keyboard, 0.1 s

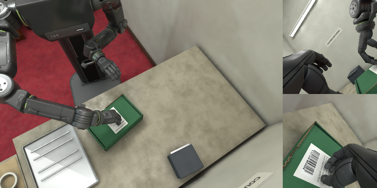R -115 861 234, 7 99 -12, 87 0 49, 13, tips 13 26 105, 18 52 105, 3 52 105, -10 53 102, -23 54 92. L -113 793 421, 56 58 -60, -35 82 46, 60, tips 13 -3 104, 18 -76 105, 4 -75 105, -10 -76 102, -23 -75 91. Base. Camera 950, 2 92 40, 100 -3 0

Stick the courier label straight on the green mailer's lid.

R> a6 r4 w6 L> x1
